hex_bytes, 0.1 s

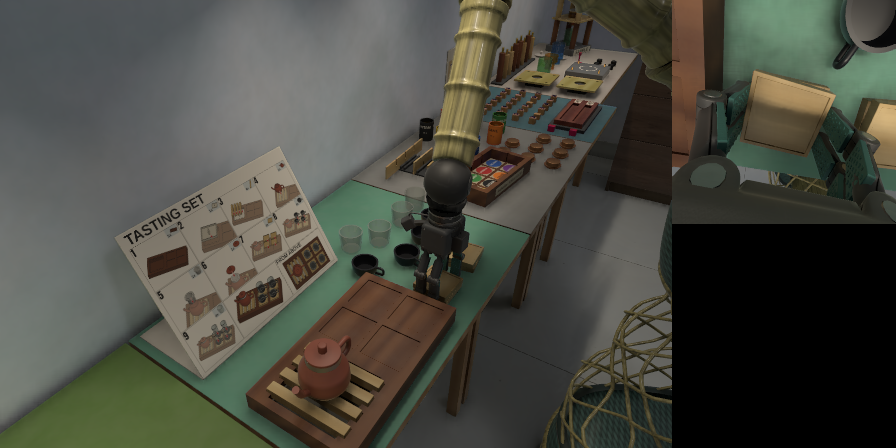R 186 679 797, 0 100 0, 65 0 76, 75. Camera 1460, -2 56 83, 100 4 0

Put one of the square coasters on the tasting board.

8038017D5800800800613
